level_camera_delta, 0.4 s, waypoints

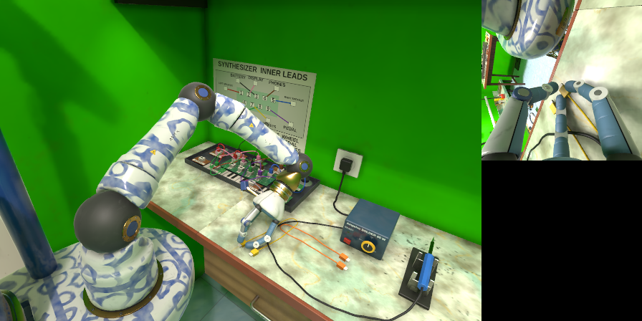R 25 530 539, -59 66 -47, 51 75 41, 14, tips 0 -15 147, 14 6 147, -14 7 146. Base. Camera 1427, 1 47 88, 100 -3 0

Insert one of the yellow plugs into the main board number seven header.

R500503500500502500486t500510495i485493492m514493493
